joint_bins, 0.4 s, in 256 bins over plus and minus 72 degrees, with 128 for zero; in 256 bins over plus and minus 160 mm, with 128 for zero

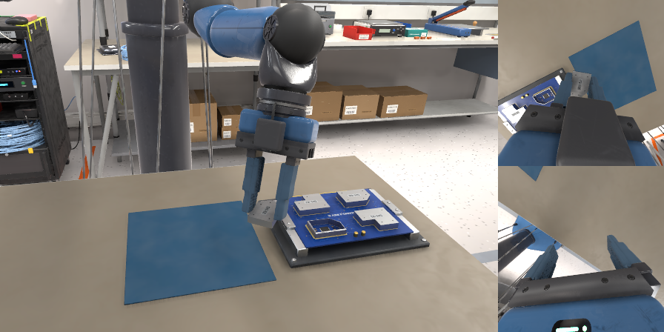R joints -33 29 88 0 -113 131, 521 67 1083, 5 4 -100, 99 -14 5, 94. L joints 42 7 90 15 -83 -47, 452 476 930, 34 -3 -94, -9 -100 0, 34. Torso joints 831. Base. Camera 874 575 1203, -86 -25 -44, -29 96 3

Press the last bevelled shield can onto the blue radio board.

128 128 128 128 128 128 255 142 141 112 137 111 67 56 128 128 128 128
